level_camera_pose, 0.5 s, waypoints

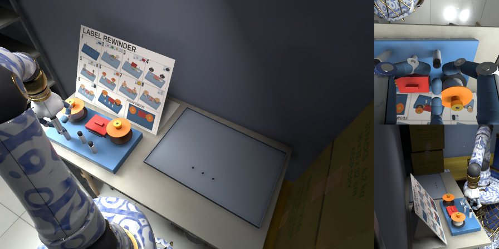R -404 646 477, 0 100 0, -55 0 84, 22, tips 0 -19 133, 16 9 132, -16 9 132. Camera 756, 3 79 61, 100 -4 0
R399661369500600500445500584022t500500500i500500500m500500500

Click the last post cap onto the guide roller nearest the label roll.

R405645363500600500445500584060t500482507i517510507m483510507
